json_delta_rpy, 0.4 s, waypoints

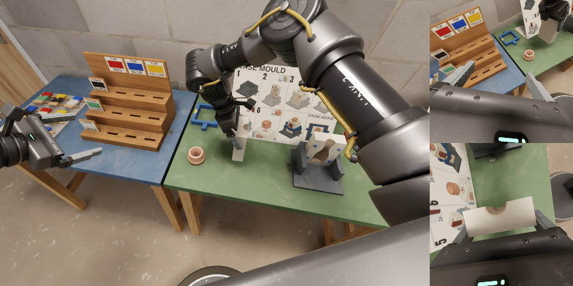R 551 -218 134, -17 -40 -90, -92 40 0, 100. L 531 226 278, 60 -62 -51, -80 -48 -36, 110. Base. Camera 125 -19 651, 61 -15 -77, -24 -97 0

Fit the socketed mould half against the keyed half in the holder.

{"right": {"position": {"x": -13.6, "y": -22.4, "z": 31.8}, "rotation": {"roll": 4.2, "pitch": -0.4, "yaw": 19.7}, "grip": 0.82}, "left": {"position": {"x": -0.5, "y": 0.0, "z": 0.2}}}
